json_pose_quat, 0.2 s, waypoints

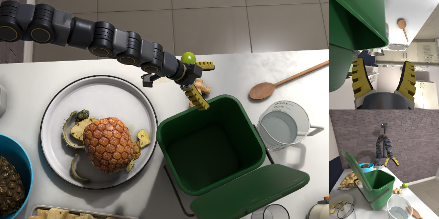R 645 87 272, 71 5 -70, -5 100 2, 69. Camera 612 -240 1138, -6 28 -96, 98 20 0
{"arm": {"position": [0.645, 0.087, 0.272], "rotation": [0.386, -0.018, 0.922, 0.017], "gripper": 0.069}}

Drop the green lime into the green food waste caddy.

{"arm": {"position": [0.608, 0.164, 0.225], "rotation": [0.348, -0.037, 0.937, 0.017], "gripper": 0.068}}
